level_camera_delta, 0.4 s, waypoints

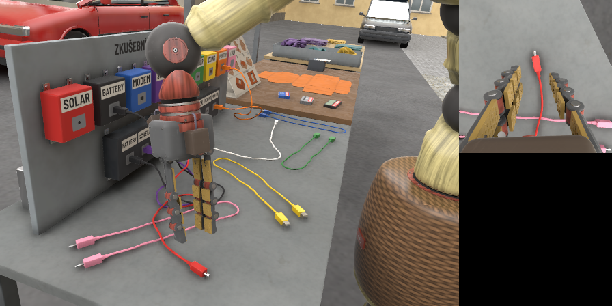R -32 352 508, 16 97 -16, -73 0 -68, 40. Base. Camera 435, 3 39 92, 100 -8 0

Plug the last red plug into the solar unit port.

R501518494500493500500 B500500500
